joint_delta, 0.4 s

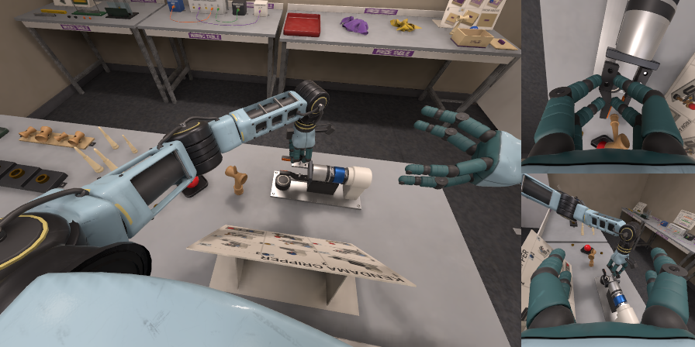R joints 20 44 0 113 116 -74 30, 456 -150 1223, 17 96 -20, 97 -13 21, 112, tips 19 -66 131, 19 66 131, -19 66 131, -19 -66 131. L joints 68 8 -65 56 -120 94 -113, 577 64 971, 0 -1 -100, -90 -44 0, 13, tips 18 14 131, 19 -15 131, -19 -11 130, -19 11 131. Torso joints 790. Base. Camera 123 25 1481, 55 21 -81, 36 -93 0

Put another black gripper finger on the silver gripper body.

L496500497497498494498487t500487495i500526487m500523487r500475486 B500500500
